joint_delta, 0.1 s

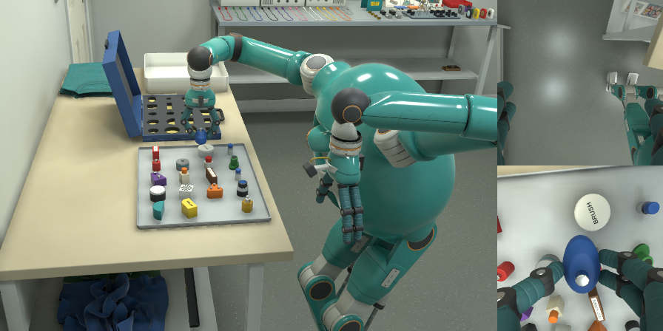R joints 89 79 -51 117 -82 98 70, 441 -254 104, 0 0 -100, -98 18 0, 32, tips 0 -24 146, 12 25 147, -12 25 146. L joints 73 128 -39 120 -56 90 -67, 325 425 212, 1 0 -100, 0 -100 0, 126, tips 0 75 145, 12 -74 147, -12 -74 147. Torso joints 420. Base. Camera 812 1285 827, -29 -84 -46, -95 31 4

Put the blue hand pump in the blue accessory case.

R467606496489523463383485t500510497i500491498m500493498 L500500501500500501501500 B500500500
